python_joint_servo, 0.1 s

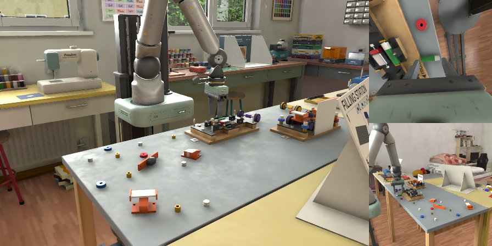R joints 13 21 45 139 -31 29 -22, 332 149 39, 0 0 -100, -98 19 0, 58. Torso joints 465. Camera 1189 -623 373, -77 56 -31, 58 81 0
arm.servo_j([0.232, 0.367, 0.777, 2.424, -0.541, 0.512, -0.388])
arm.gripper.move(0.058)
torso.move(0.465)

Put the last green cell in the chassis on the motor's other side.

arm.servo_j([0.187, 0.396, 0.727, 2.430, -0.590, 0.479, -0.336])
